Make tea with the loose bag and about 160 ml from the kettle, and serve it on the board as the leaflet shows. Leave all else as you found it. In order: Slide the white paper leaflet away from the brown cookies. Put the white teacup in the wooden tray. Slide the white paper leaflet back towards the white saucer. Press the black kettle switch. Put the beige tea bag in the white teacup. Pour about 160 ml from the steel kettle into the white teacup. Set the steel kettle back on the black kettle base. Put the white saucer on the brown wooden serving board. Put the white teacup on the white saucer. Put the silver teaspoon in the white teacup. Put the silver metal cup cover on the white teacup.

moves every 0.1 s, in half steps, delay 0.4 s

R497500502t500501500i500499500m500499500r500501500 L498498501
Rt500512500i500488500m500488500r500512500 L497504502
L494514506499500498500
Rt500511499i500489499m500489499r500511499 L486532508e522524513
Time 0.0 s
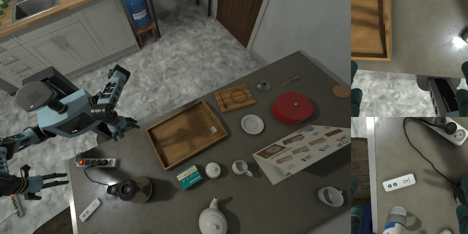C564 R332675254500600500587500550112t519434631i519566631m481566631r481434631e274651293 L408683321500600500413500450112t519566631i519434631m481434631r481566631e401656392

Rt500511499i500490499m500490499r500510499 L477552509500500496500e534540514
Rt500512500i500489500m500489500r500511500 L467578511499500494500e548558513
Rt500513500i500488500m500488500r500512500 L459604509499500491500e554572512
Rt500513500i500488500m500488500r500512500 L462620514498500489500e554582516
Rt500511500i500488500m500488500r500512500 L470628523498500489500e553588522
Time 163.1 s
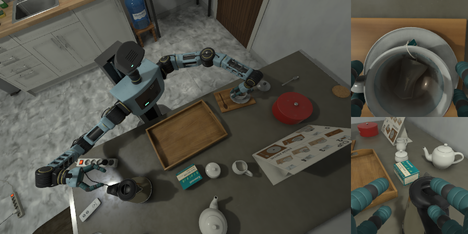C564 R390677263593537500500499400045t519470631i519531631m481530631r481470631e329714312 L582739404494597523597500525102t518559631i519440631m481441631r481559631e526686439

L498454501
L498438501
L498426501
L493422500502492499500
L487428498503482501500e488468472
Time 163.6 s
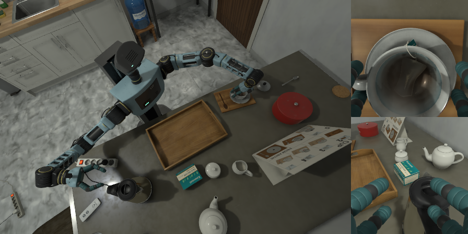C564 R390677263593537500500499400045t519470631i519531631m481530631r481470631e329714312 L582736404494597523597500525102t518559631i519440631m481441631r481559631e525685438

L475440497503466501500
L463456497504448502500
L451468497507434503500
L446476495508424505500
L441480496506420506500e499490522
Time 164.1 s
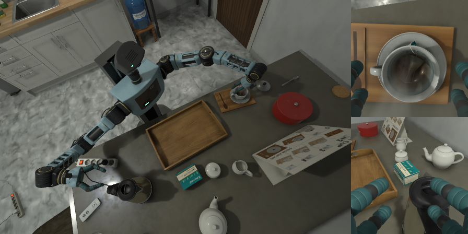C564 R390677263593537500500499400045t519470631i519531631m481530631r481470631e329714312 L581723403492597524595500532102t518559631i519440631m481441631r481559631e524680435

L440482497506416506500e498486532
L438484498504416507500e499484540
L436484499505414509500e497488546
L438484498503414510500e498494550
L438486498502414511500e497500560
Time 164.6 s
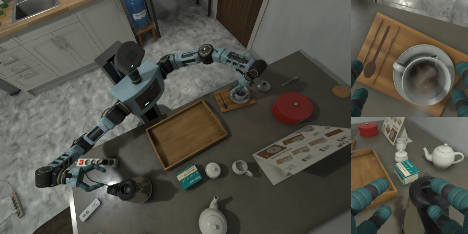C564 R390677263593537500501499400045t519470631i519531631m481530631r481470631e329714312 L570717402479596520566499575102t518559631i519441631m481441631r481559631e523677438

L438484498501414509500e495500566
L436484499499414510500e493502574
L436484499499414510500
L436484499497416511500
L439484499497418511500
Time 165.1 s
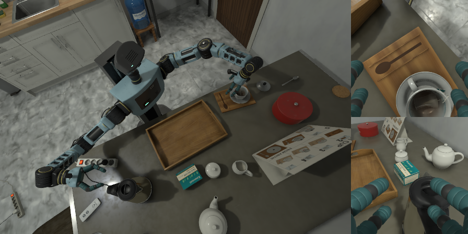C564 R390677263593537500501499400045t519470631i519531631m481530631r481470631e329714312 L559715401468594508522499598102t518559631i519441631m481441631r481559631e523676449

L442484497496424509500
L451486499496434509500
L462490499497450507500
L475494501499466505500
hold
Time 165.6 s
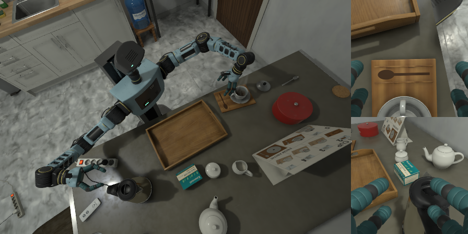C564 R390677263593537500501499400045t519470631i519531631m481530631r481470631e329714312 L548712399464593488469500595102t518559631i519441631m481441631r481559631e520677464

hold
L496498500498498501500
hold
hold
hold
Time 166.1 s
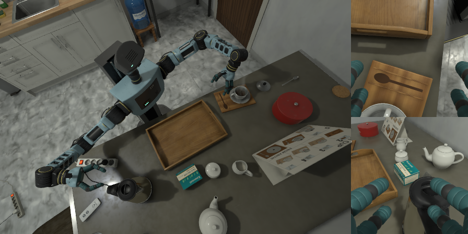C564 R390677263593537500501499400045t519470631i519531631m481530631r481470631e329714312 L543710399466592479447499585102t518559631i519441631m481441631r481559631e518679470

L499500503 B499503500
B497510499
B494521497
B491533496
B487544495
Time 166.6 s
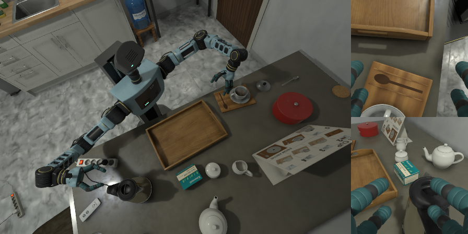C564 R390677263593537500500499400045t519470631i519531631m481530631r481470631e329714313 L543710399465591479447500585102t518559631i519441631m481441631r481559631e518679471

B485553495
B483559494
B482564493
B481567492
B481568493
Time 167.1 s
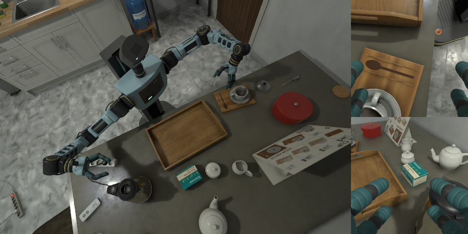C564 R395677280593537499499499400045t519470631i519531631m481530631r481470631e335714331 L550710414465591479449500586102t518559631i519441631m481441631r481559631e527680486

B481566493
B482562493
B484555494
B487547495
B489538496
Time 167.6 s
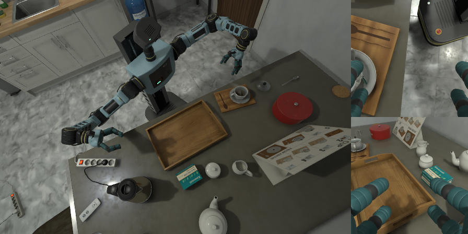C564 R407677312593537496497499400045t519470631i519531631m481530631r481470631e348714364 L565710442465591480451500587102t518559631i519441631m481441631r481559631e543679515

B492528497
B495516498
B500506499
B508504499
B518508498
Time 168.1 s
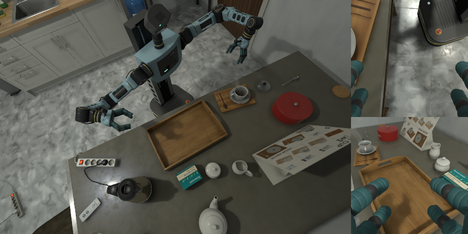C564 R416676335593537495495499400045t519470631i519531631m481530631r481470631e357714387 L576711462464591481452500588102t518559631i519441631m481441631r481559631e555679534

B529513496
B539518495
B547522494
B553525494
B558527493
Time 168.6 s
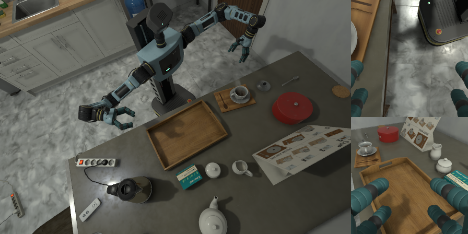C564 R420677333593536494494499400045t519470631i519531631m481530631r481470631e363714386 L582710459465592481453500588102t518559631i519441631m481441631r481559631e563679532

B563529492
B565530492
B565531492
B562530492
B559528492
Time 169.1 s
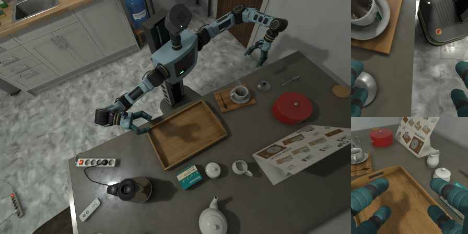C564 R446677324593536492492499400045t519470631i519531631m481530631r481470631e390714378 L610710446464591482455500589102t518559631i519441631m481441631r481559631e593679519

B553525493
B547522494
B539518495
B530514497
B519509498
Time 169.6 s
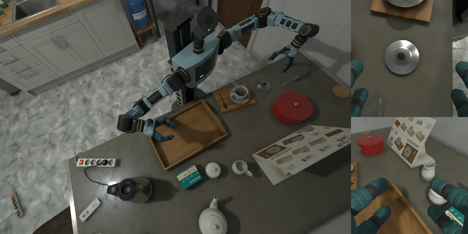C564 R477677312592537489489499401045t519470631i519531631m481530631r481470631e420714369 L645711429463591483458500591102t518559631i519441631m481441631r481559631e626679504

hold
hold
hold
hold
hold
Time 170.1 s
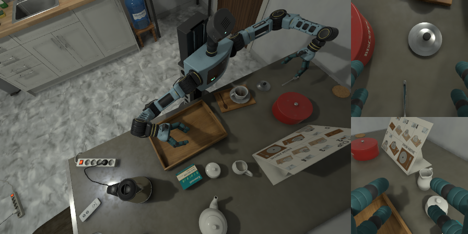C564 R488677308592537488488499401045t519470631i519531631m481530631r481470631e432714365 L656711423463591483458500591102t518559631i519441631m481441631r481559631e640679498

hold
hold
hold
L504504502t500489500i500511500m500510500r500489500
L512514504t500488500i500512500m500512500r500488500
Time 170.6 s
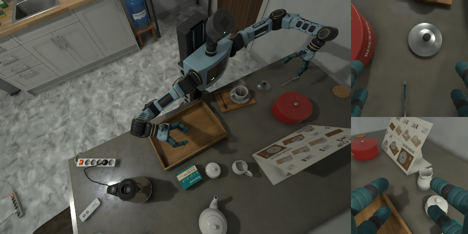C564 R487677308592537488488499401045t519470631i519531631m481530631r481470631e432714365 L656710423463591483458500591102t518559631i519441631m481441631r481559631e640679497

L524528509t500489500i500511500m500511500r500488500
L536542513500498500500t500488500i500511500m500511500r500489500
L549558519t500488500i500512500m500511500r500488500
L562572521t500488500i500511500m500511500r500488500
L571582525499496498500t500488500i500511500m500511500r500488500
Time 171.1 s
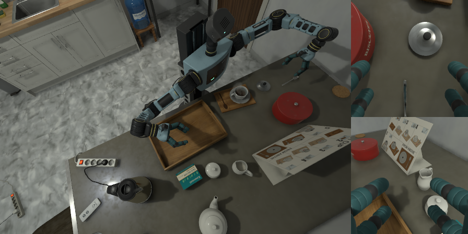C564 R487677308592537488488499401045t519470631i519531631m481530631r481470631e432714365 L657712424463591483459500591081t518548631i519451631m481451631r481549631e640680497

L574584526t500488500i500512500m500512500r500488500
L567578525t500488500i500512500m500512500r500488500
L557568521t500495500i500512500m500512500r500488500
L543552516499498498500t500495500i500506500m500506500r500494500
L530536510i500506500m500506500r500496500
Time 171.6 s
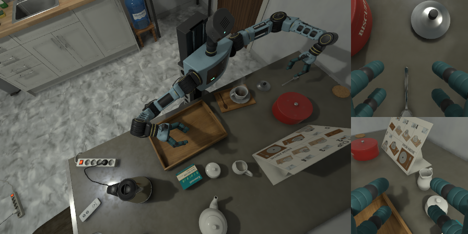C564 R487677308592537488488499401045t519470631i519531631m481530631r481470631e432714365 L668725427463591483457500590045t518529631i519467631m481467631r481532631e642684497

L518520506t500494499i500508498m500508498r500492498
Lt500499499i500502499m500502499r500498499
Lt500501500
Li500498501m500499501r500502501
hold
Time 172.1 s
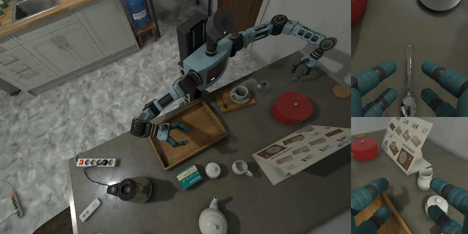C564 R487677308592537488488499401045t519470631i519531631m481530631r481470631e432714365 L677735430463591482456500590021t518518631i519481631m481481631r481518631e643687495

hold
L499508503
L499518503e500500500
L500538504e502504499
L502552503502502499500
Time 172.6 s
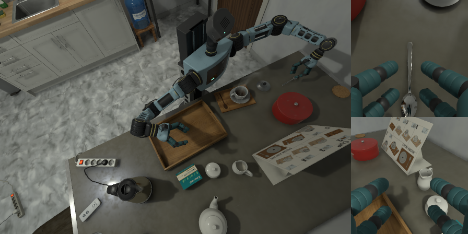C564 R487677308592537488488499401045t519470631i519531631m481530631r481470631e432714365 L677735430464591482456500590024t518520631i519479631m481480631r481520631e643687494

L503560505
L502558503
L500550504
L499540503500500500500
L499530503
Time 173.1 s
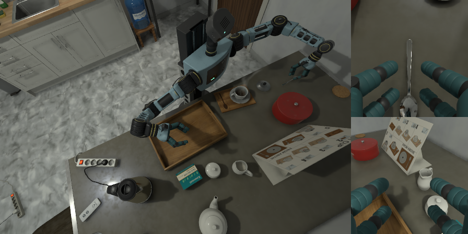C564 R487677308592537488488499401045t519470631i519531631m481530631r481470631e432714365 L677743431463591483457500590025t518520631i519479631m481480631r481520631e643688494

L499520503
L499512503
hold
hold
hold
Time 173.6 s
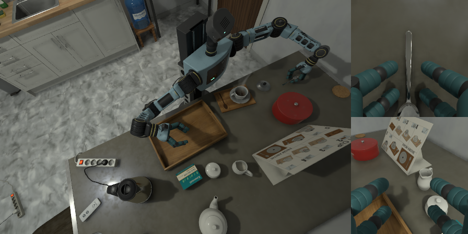C564 R487677308592537488488499401045t519470631i519531631m481530631r481470631e432714365 L677750431463591483457500590025t518520631i519479631m481480631r481520631e643690494

Lt500495500i500506500m500505500r500494500
hold
Lt500495500i500506500m500506500
Lt500495500i500506500m500506500r500494500
Lt500495500i500506500m500506500r500494500
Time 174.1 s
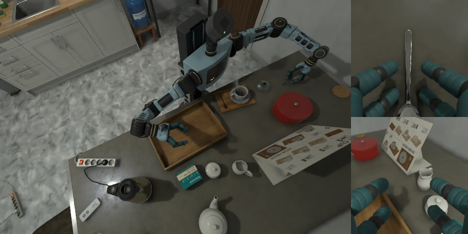C564 R486677308592537488488499401045t519470631i519531631m481530631r481470631e432714365 L677750431464592483457500590019t518518631i519482631m481482631r481518631e643690494

Lt500495500i500506500m500506500r500494500
Lt500495500i500506500m500506500r500494500
Lt500495500i500506500m500506500r500494500
Lt500495500m500503500r500497500
Lt500497498i500505497m500506497r500494497
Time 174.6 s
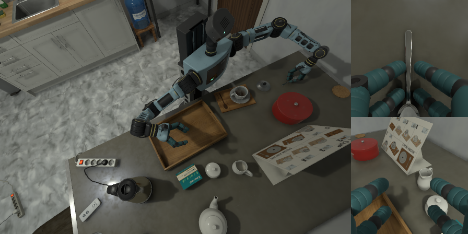C564 R486677308592537488488499401045t519470631i519531631m481530631r481470631e432714365 L677750431464592483457500590005t518511631i519490631m481488631r481511631e643690494

Lt500498498
Lr500495497
Li500504498
hold
Lr500497499
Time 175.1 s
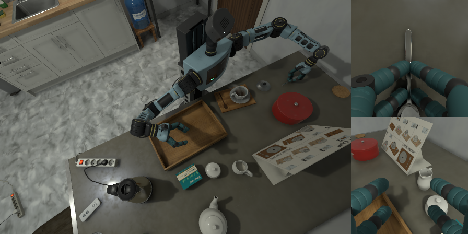C564 R487677308592537488488499401045t519470631i519531631m481530631r481470631e432714365 L677750431464592483457500590000t518507631i519494631m481491631r481508631e643690494

hold
Lm500502499
Lm500501499r500499499
hold
Lm500500499
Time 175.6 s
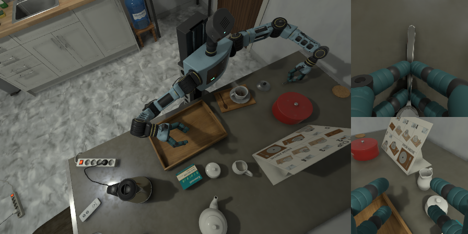C564 R487677308592537488488499401045t519470631i519531631m481530631r481470631e432714365 L677751431464592483457500590000t518507630i519494631m481494630r481505630e643691494

Lr500500499
Lr500501500
Lt500496499i500507497m500504499r500496499
L498498501t500495498i500508496m500506498r500494498
L498492501
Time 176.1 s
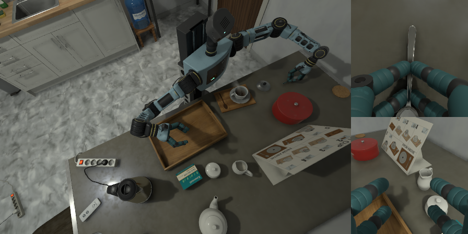C564 R487677308592537488488499401045t519470631i519531631m481530631r481470631e432714365 L677751431464592483457500590000t518507630i519494631m481493629r481506629e643691494

L498484501i500508496r500495498
L498474501
L488466500500504500500
L473460498500512500500m500505498
L446458495500524500500r500495498
